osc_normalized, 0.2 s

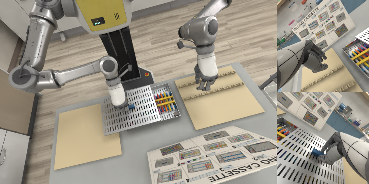R 579 -5 80, 4 3 -100, 100 -4 4, 3, tips 16 37 134, 18 63 136, 7 49 68, -11 46 60. L 593 343 152, 1 -1 -100, -100 1 -1, 15, tips 16 -35 135, 26 -66 136, 7 -67 136, -11 -44 71. Base. Camera 882 85 721, -50 -2 -87, 21 97 -15

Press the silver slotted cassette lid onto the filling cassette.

[0.000, 0.171, 0.002, -0.003, -0.013, -0.018, 1.00, 0.000, 0.000, 0.000, 0.000, 0.000, 0.000, 0.000, 0.000, 0.000, 0.000, 0.000, 0.000, 0.000, 0.000, 0.000, 0.000, 0.000, 0.000, 0.70, 0.000, 0.000, 0.000, 0.000, 0.000, 0.000, 0.000, 0.000, 0.000, 0.000, 0.000, 0.000, 0.000, 0.000, 0.000]
